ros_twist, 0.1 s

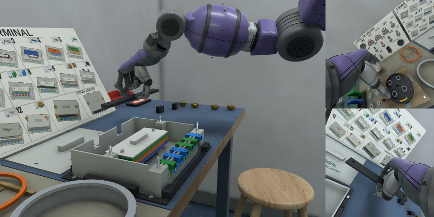R 540 -236 77, 1 -1 -100, 100 -9 1, 9, tips 18 30 107, 18 63 108, 6 44 63, -10 42 56. L 411 353 255, 0 0 -100, -100 0 0, 96, tips 15 12 123, 21 -106 124, 4 -106 125, -13 -107 122. Base. Camera 156 400 245, 41 -88 -25, -91 -42 -1

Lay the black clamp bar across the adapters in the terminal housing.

right_twist: {linear: {x: -0.185, y: 0.144, z: 0.034}, angular: {x: 0.00, y: 0.00, z: 0.00}}
right_gripper: {position: 0.000}
right_thumb: {thumb_x: -0.010, thumb_y: -0.011, thumb_z: 0.001}
right_index: {index_x: -0.010, index_y: 0.010, index_z: 0.010}
right_middle: {middle_x: 0.000, middle_y: 0.000, middle_z: 0.000}
right_ring: {ring_x: 0.000, ring_y: 0.000, ring_z: 0.000}
left_twist: {linear: {x: 0.000, y: 0.000, z: 0.000}, angular: {x: 0.00, y: 0.00, z: 0.00}}
left_gripper: {position: 0.096}
left_thumb: {thumb_x: 0.000, thumb_y: 0.000, thumb_z: 0.000}
left_index: {index_x: 0.000, index_y: 0.000, index_z: 0.000}
left_middle: {middle_x: 0.000, middle_y: 0.000, middle_z: 0.000}
left_ring: {ring_x: 0.000, ring_y: 0.000, ring_z: 0.000}
cmd_vel: {linear: {x: 0.000, y: 0.000}, angular: {z: 0.00}}
